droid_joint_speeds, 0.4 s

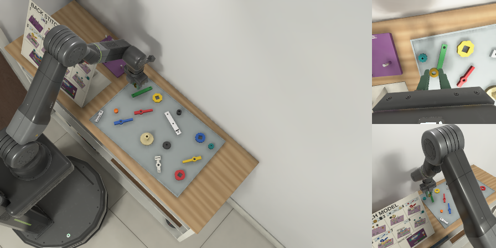R joints -3 54 77 0 50 5, 623 -38 917, 0 0 -100, -4 -100 0, 23. Torso joints 539. Base. Camera 96 -619 2376, 35 18 -92, 67 -73 11

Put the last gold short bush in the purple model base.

[-0.34, 0.08, -0.27, 0.00, 0.18, 0.34, 1.00, 0.000, 0.000, 0.000, 0.000]
